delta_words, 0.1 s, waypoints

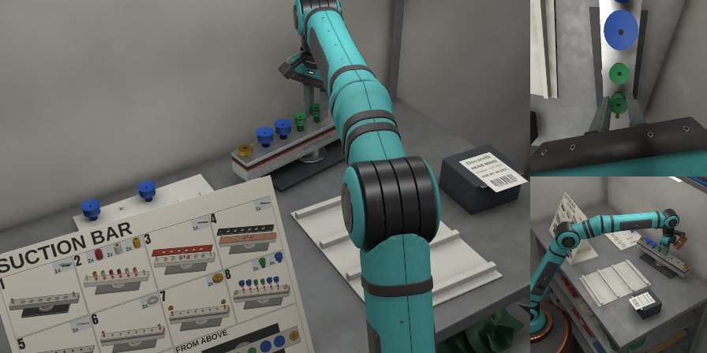R 81 729 1246, 0 100 4, -79 -3 61, 26. Base. Camera 849, -3 59 81, 100 4 0

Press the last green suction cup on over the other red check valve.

R down 11 tipaway 0 close 26 B500501500
